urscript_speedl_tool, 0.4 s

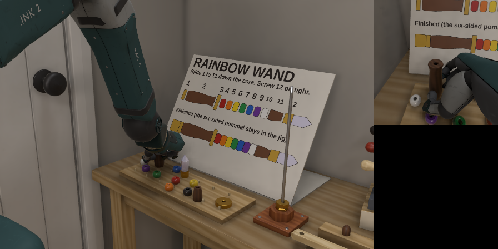R -71 403 963, -34 78 53, 84 1 54, 11, tips 18 28 106, 18 63 108, 6 43 71. Camera 434, 0 31 95, 100 0 0

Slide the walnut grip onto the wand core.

speedl(in_tool([0.028, 0.005, -0.070, -0.02, 0.00, 0.02]), a=5)
rq_move(255)
set_thumb([-0.003, 0.002, -0.001])
set_index([0.000, 0.000, 0.000])
set_middle([0.000, 0.000, -0.008])
